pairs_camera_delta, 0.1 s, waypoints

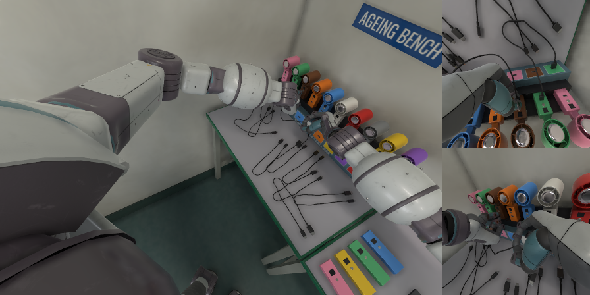R 364 -104 843, -48 -3 88, 73 -56 39, 0, tips 25 46 133, 32 61 135, 9 56 79. L 371 -250 915, 66 -57 50, -6 -70 -72, 0, tips 22 -48 152, 25 -69 154, 9 -56 79. Base. Camera 743, 0 -57 -82

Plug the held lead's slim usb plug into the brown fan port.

R: position x=+1 y=+0 z=+1 rotation rx=-0.1 ry=+0.2 rz=-0.4 thumb thumb_x=+1 thumb_y=+9 thumb_z=-5 index index_x=-3 index_y=-7 index_z=-6 middle middle_x=+0 middle_y=+0 middle_z=+0 | L: position x=+6 y=-4 z=+1 rotation rx=-0.5 ry=+0.4 rz=-0.3 thumb thumb_x=+3 thumb_y=-22 thumb_z=-8 index index_x=+4 index_y=+22 index_z=-10 middle middle_x=+0 middle_y=+0 middle_z=+0 | base forward=+0 left=+0 turn_left=-0.1
